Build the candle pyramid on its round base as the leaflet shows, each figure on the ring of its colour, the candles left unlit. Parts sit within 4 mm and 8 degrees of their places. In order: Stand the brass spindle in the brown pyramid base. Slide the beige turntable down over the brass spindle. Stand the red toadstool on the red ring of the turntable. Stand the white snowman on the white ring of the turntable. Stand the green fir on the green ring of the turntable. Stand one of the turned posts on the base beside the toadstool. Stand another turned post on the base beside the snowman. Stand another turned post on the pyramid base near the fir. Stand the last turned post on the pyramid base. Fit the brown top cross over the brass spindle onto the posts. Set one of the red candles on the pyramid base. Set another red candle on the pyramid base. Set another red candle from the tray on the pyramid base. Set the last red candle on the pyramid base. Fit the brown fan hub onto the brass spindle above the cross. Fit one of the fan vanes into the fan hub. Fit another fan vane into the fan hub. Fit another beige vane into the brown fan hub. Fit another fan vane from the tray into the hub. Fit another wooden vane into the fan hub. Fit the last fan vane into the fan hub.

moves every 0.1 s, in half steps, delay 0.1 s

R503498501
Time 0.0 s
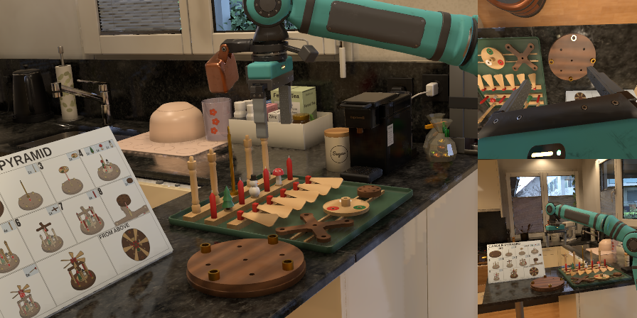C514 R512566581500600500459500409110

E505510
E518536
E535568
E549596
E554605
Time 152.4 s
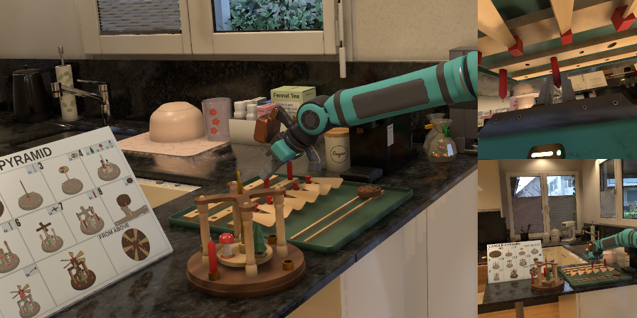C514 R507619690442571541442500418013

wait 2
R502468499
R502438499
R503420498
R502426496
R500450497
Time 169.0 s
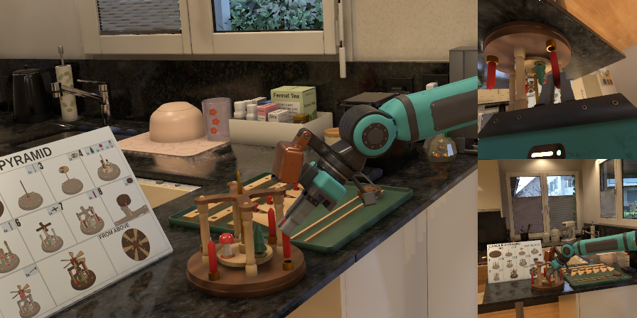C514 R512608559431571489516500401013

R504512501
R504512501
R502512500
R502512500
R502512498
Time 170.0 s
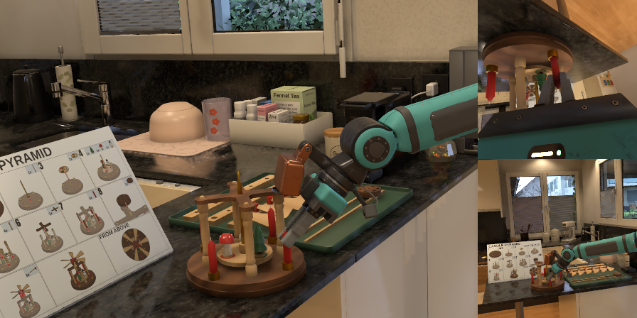C514 R512613559431571489516501401013

R502498500498500500517
hold
hold
hold
hold
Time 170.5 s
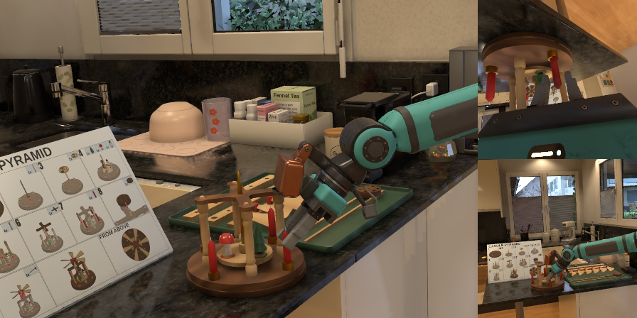C514 R512613559431571489516500401030

hold
hold
hold
hold
R504498503
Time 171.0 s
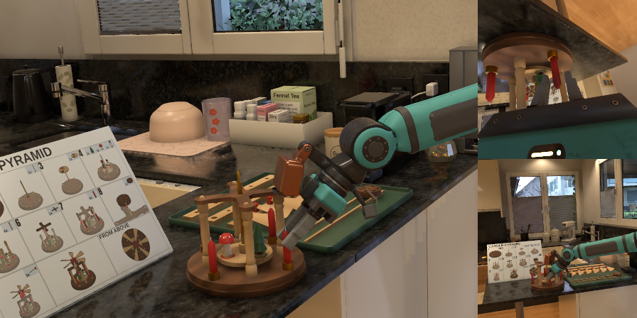C514 R512613559431571489516500401030

hold
hold
hold
R504494501
R516476503
R532456505
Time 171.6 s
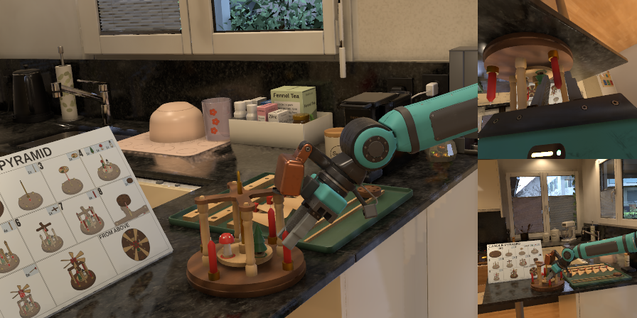C514 R512613559431571489516500401030

R552450515501504496500
R568458529502508490500
R583480562503516480500
R590500592504522472540
R589516617502528468540
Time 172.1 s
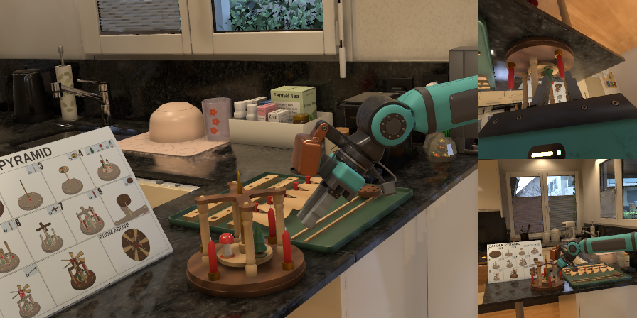C514 R523605564435575492512500401030

R580520629501530468540
R571522635499530470519
R564520637500528470500
R560520641498528472500
R554518641497528472500
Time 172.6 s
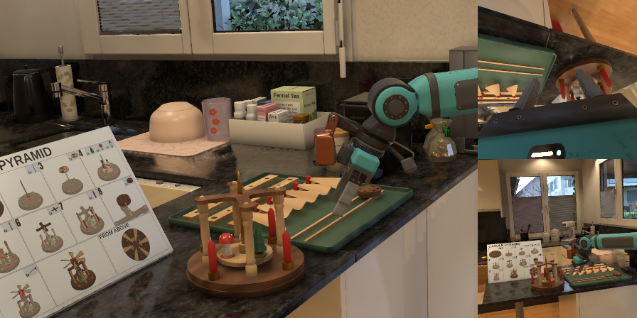C514 R540609589451587503492499400072

R553518642496528474500
R551516641497526474500
R550516642496526474500
R550516642495526474500
R547516642493526477500
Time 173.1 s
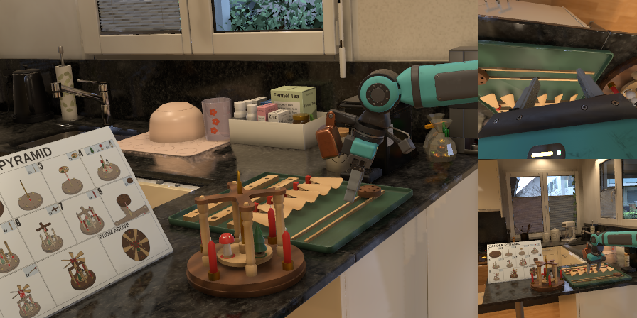C514 R553614624474596508470499405072

R548514642492526479500
R549516640492526480500
R548516637493526479500
R545520623493522481500
R539518606493520483500
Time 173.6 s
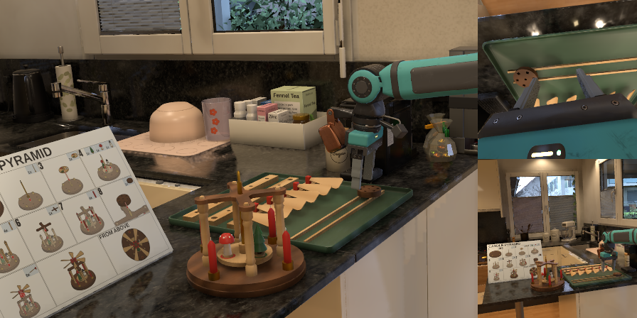C514 R564618656491600504451499413072

R533518576495514489500
R522516548497510492500
R512510521
hold
R501500502
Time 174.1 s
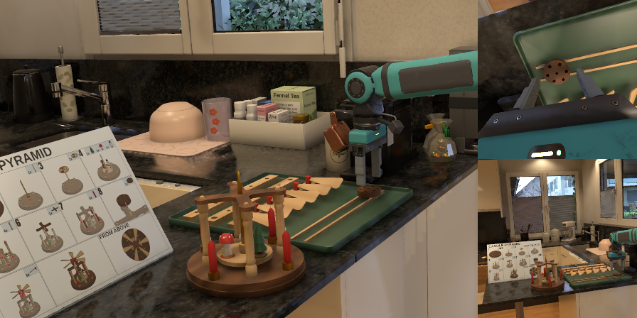C514 R570622672499600500442500419072

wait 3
R500498497
hold
R499498496
hold
hold
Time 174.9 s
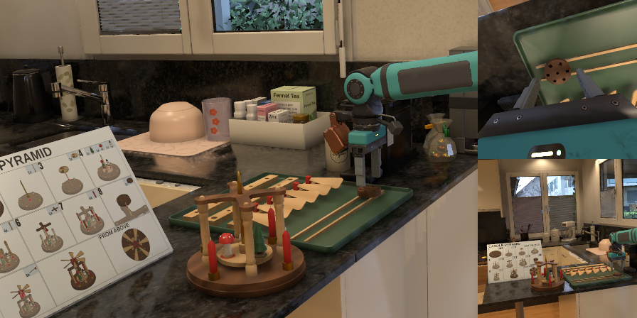C514 R570622673500600500442500419072

R502498499
hold
R502500499
R502512499
R502528499
R502536499
R502534499
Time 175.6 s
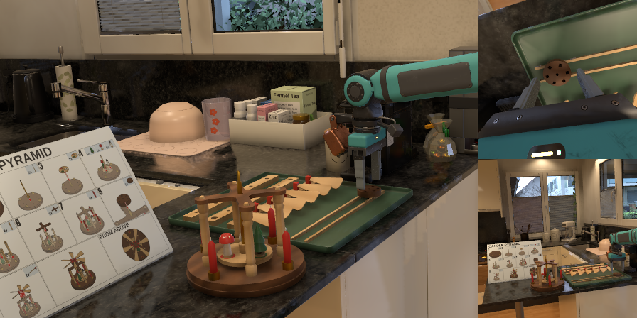C514 R570624672500600500442500419072

R502522496
R500510497500500500500
hold
R502498499
R502498499500500500460
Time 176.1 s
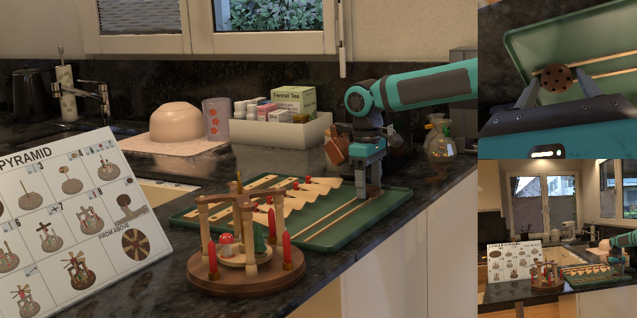C514 R570629672500600500442500419072

R502496499500500500460
R502496499500500500460
R502498499500500500490
R502498499500500500490
R502498499500500500490
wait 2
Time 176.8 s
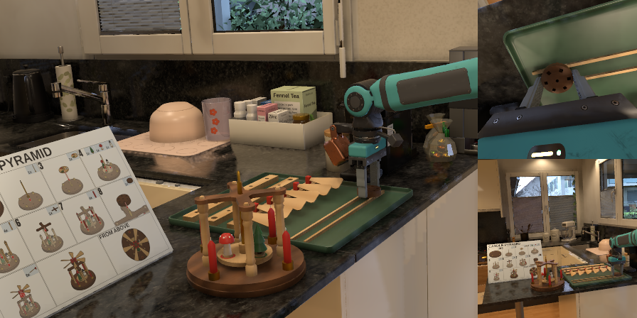C514 R570629672500600500442500419056

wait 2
R500476497
R500454497
R500442497
R502448499
R502464499
hold
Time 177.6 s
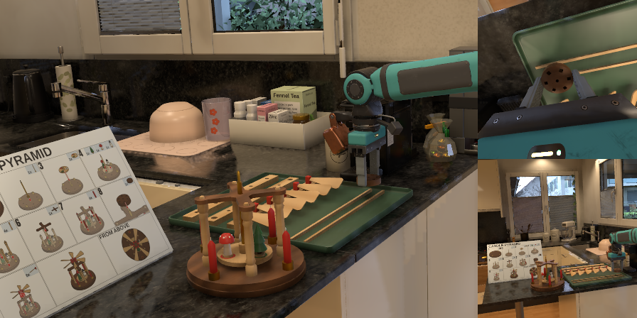C514 R570621672500600500442500419056

hold
hold
R493488487
R481478474500502500500
R462462446500506500500
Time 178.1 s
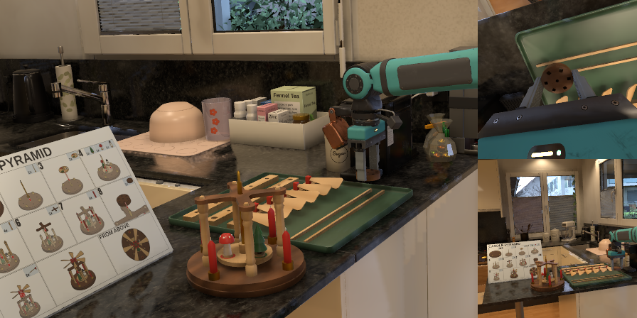C514 R569618671500600500442500419056

R443454425500510500500
R427446405501510502500
R421444397498512501500
R420442393498512501500
R418442391498514501500
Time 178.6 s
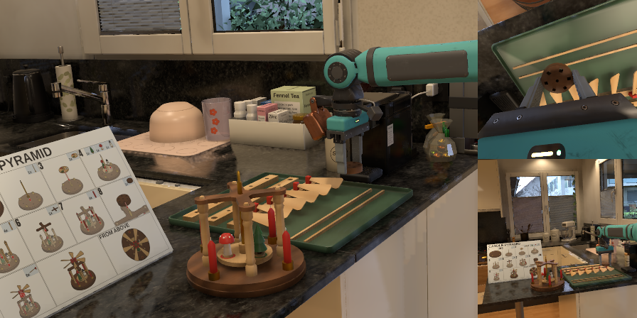C514 R554607653500600501436501424056

R417440392498514501500
R418440391499514501500
R419442393497514500500
R419442392497514500500
R418442392497514500500
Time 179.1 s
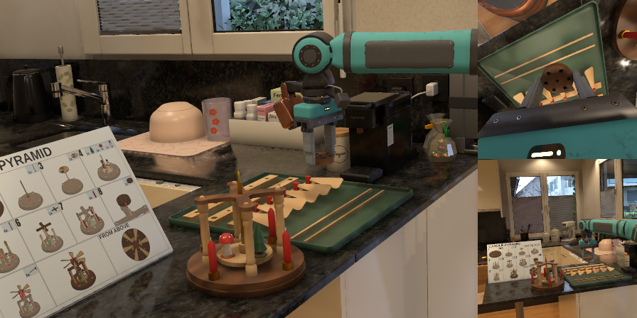C514 R535594629500600501428501431056

R418442391499514501500
R419444390499512501500
R418446390497512500500
R417450390498512499500
R416454390498514499500
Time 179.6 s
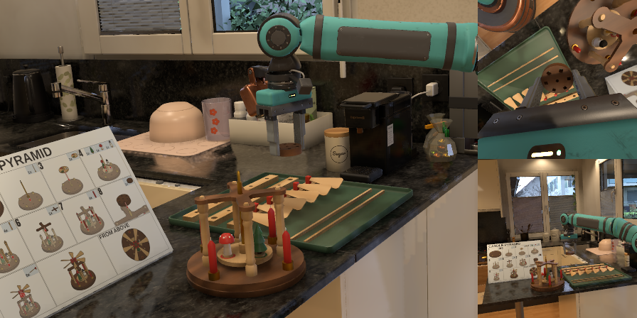C514 R518583606500600500422500438056

R416462386499514502500
R416470387499512502500
R425486397499510502500
R438504413500508500500
R459518442
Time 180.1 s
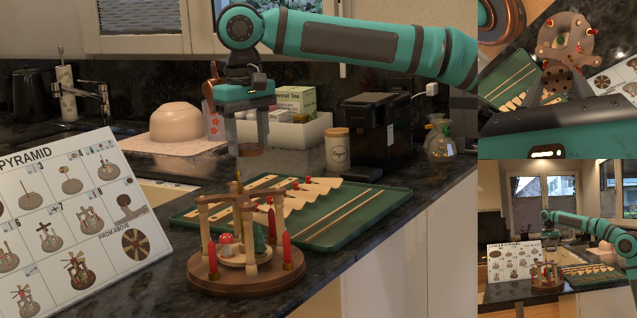C514 R497575579500600501416500447056

R480522468
R494516491
hold
hold
hold
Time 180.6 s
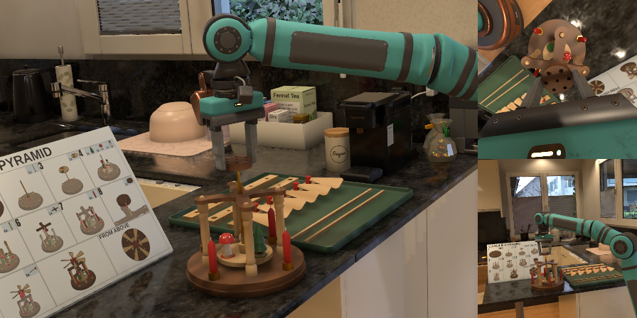C514 R493579573500600500415500448056

hold
hold
hold
R505496503
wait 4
R503498502
R503500502
R503502502
R504506500
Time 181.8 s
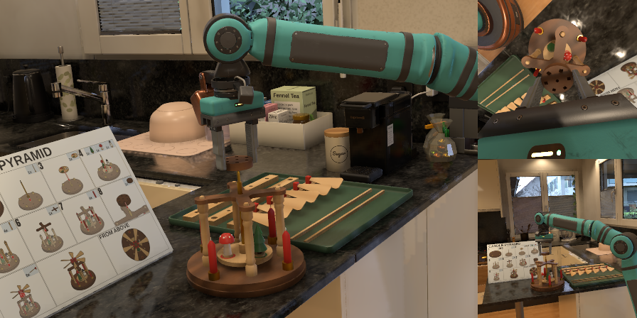C514 R493579573500600500415500448056

R504510500
R504510500
R503510502
R502510501
R502512501
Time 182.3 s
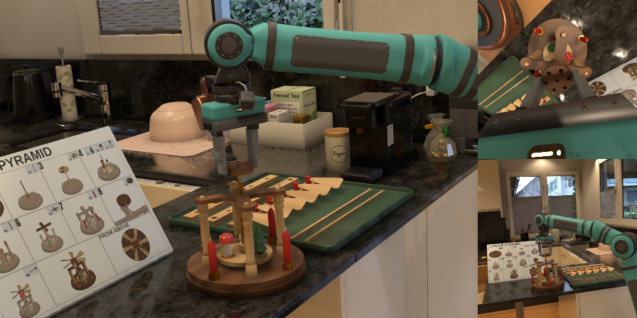C514 R494582573500600500415500448056

R502512501
R503510502
R503510502
R504510500
R503510499
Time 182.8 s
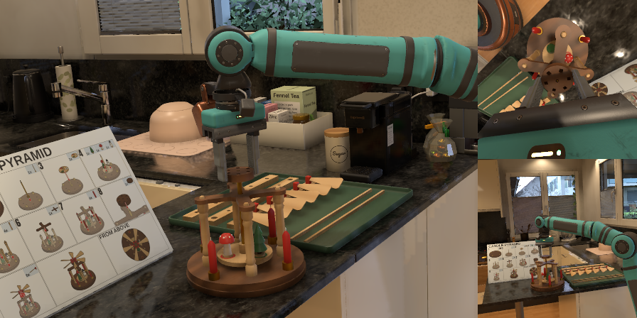C514 R494585573500600500415500448056

hold
hold
hold
R503498502499500502516
hold
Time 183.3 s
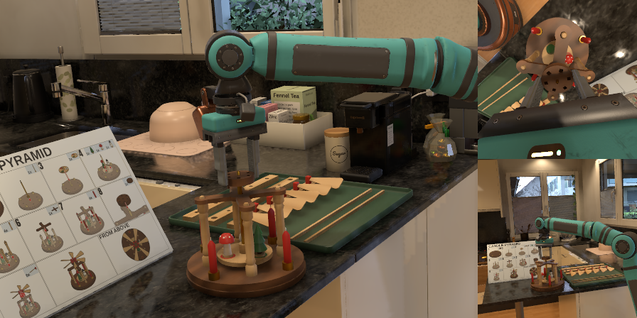C514 R494587573500600500415500448056

hold
hold
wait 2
R503480502
R502462504
R502444520
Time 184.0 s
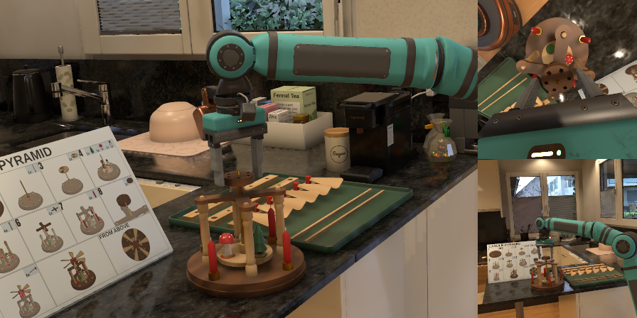C514 R494587573500600500415500448072

R501442540500498500500
R499456577500492500500
R499480605498486499460
R500514623500482500460
R501544626501478498464
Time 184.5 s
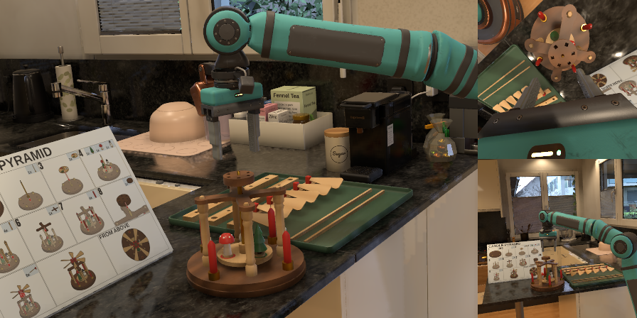C514 R493577582500600500416500445072

R502568620501476498500
R502580615500474500500
R502590609502474501500
R505594605501474501500
R504598600501474501500
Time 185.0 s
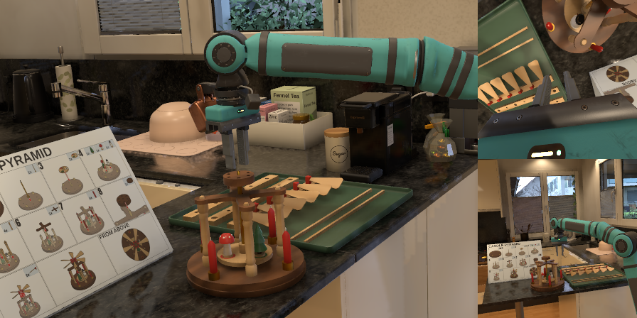C514 R493592612501600499429500429026

R503598598501474501500
R503590587501478502500
R504576573501482502500
R504556549501488502500
R503538529503492501500
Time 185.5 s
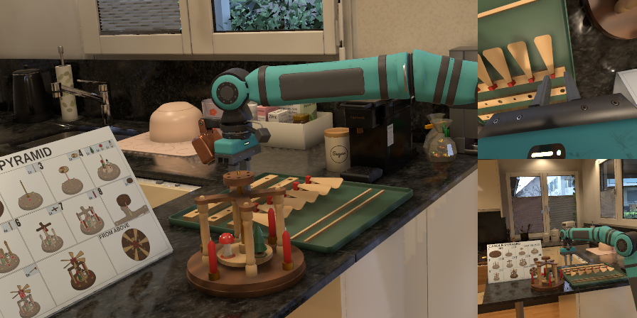C514 R493613633500600499443500418026

R502518513
hold
R502500499500500500500
R502498499
hold
hold
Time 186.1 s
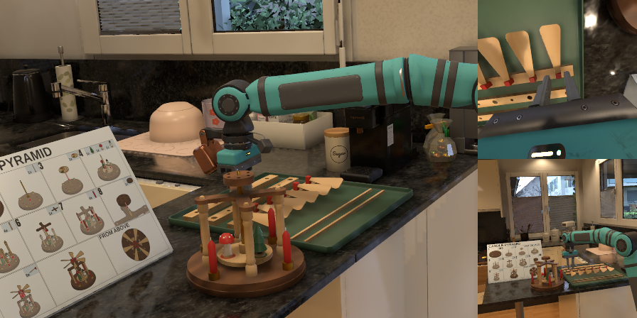C514 R493619637500600500447500416026

hold
hold
R501498497
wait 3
R502510499
R502524499
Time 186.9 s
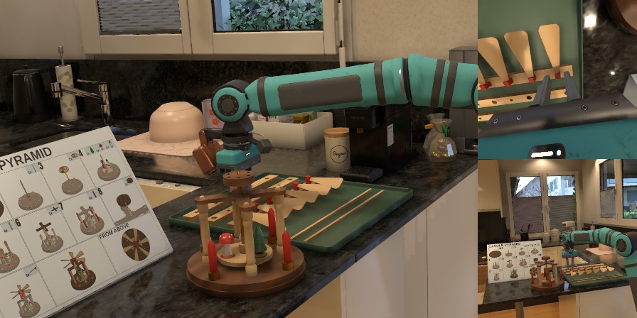C514 R493619637500600500446500416026

R502532499
R503530501
R503518501
hold
hold
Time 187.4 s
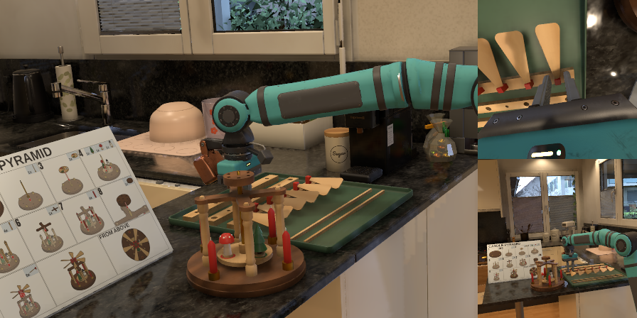C514 R493625637500600500446500416026

R502498499498500501483
hold
hold
hold
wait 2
R502468499
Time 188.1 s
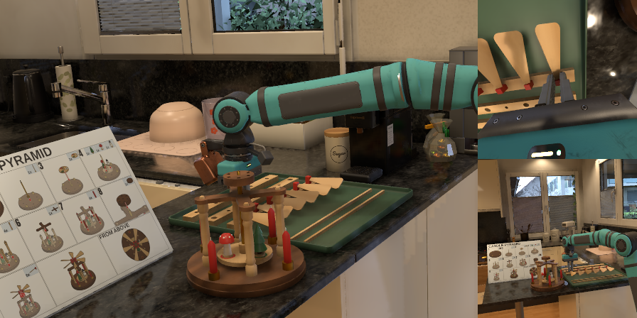C514 R493625637500600500446500416011

R502438499
R502418499
R503428501
R503454501
R503478501
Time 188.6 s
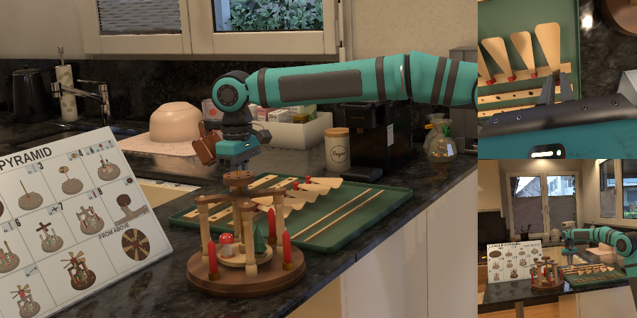C514 R493612637500600500446500416011

hold
hold
hold
R500488493500486500500
R499476487500470500500
R497462472501444502500
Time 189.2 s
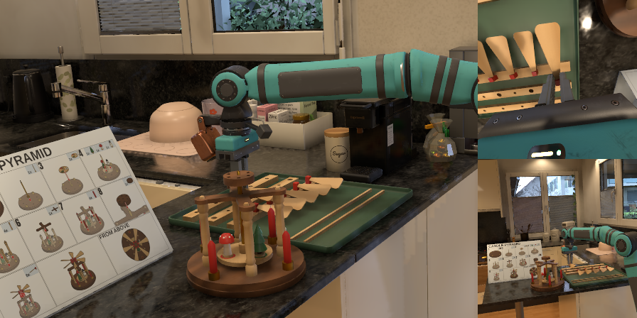C514 R493610636500600499450500413011

R496454459501424502500
R494448448501408502500
R493446442500404500500
R491446441500402500500
R493444438500402500500
